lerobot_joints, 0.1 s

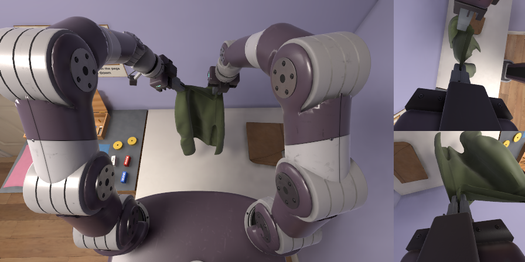R joints -14 13 20 94 2 32 -169, 514 -74 1338, 34 11 -94, -3 99 10, 8. L joints -2 13 13 101 -136 -44 58, 493 61 1375, 25 -50 -83, -96 -1 -29, 3. Torso joints 990. Base. Head 0 58. Camera 13 0 1851, 53 0 -85, 0 -100 0
{"right_j1.pos": -13.6, "right_j2.pos": 12.8, "right_j3.pos": 19.6, "right_j4.pos": 94.5, "right_j5.pos": 2.5, "right_j6.pos": 32.4, "right_j7.pos": -168.8, "right_grip.pos": 9, "left_j1.pos": -2.4, "left_j2.pos": 13.3, "left_j3.pos": 12.6, "left_j4.pos": 100.8, "left_j5.pos": -135.6, "left_j6.pos": -44.5, "left_j7.pos": 58.0, "left_grip.pos": 4, "t1.pos": 989.5, "forward.pos": 0.0, "left.pos": 0.0, "turn_left.pos": 0.0, "pan.pos": 0.1, "tilt.pos": 57.9}

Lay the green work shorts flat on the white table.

{"right_j1.pos": -13.7, "right_j2.pos": 12.8, "right_j3.pos": 19.7, "right_j4.pos": 94.5, "right_j5.pos": 1.8, "right_j6.pos": 32.3, "right_j7.pos": -168.4, "right_grip.pos": 8, "left_j1.pos": -2.1, "left_j2.pos": 13.4, "left_j3.pos": 12.6, "left_j4.pos": 100.7, "left_j5.pos": -135.3, "left_j6.pos": -44.8, "left_j7.pos": 57.6, "left_grip.pos": 0, "t1.pos": 989.6, "forward.pos": 0.0, "left.pos": 0.0, "turn_left.pos": 0.0, "pan.pos": 0.1, "tilt.pos": 57.9}
